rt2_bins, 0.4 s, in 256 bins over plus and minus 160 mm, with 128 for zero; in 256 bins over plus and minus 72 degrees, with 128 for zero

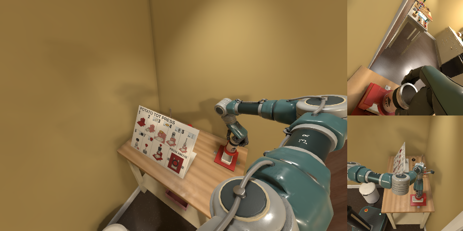R 198 -610 169, -2 0 -100, -99 -15 2, 49, tips 12 14 124, 24 78 125, 6 79 126, -10 43 56, -22 42 51. Base. Camera 114 -65 714, 57 -52 -64, -68 -73 0

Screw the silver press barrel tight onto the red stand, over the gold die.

0 128 129 128 129 128 199 95 130 126 128 128 132 128 128 131 127 129 126 134 128 127 133 128 128 128
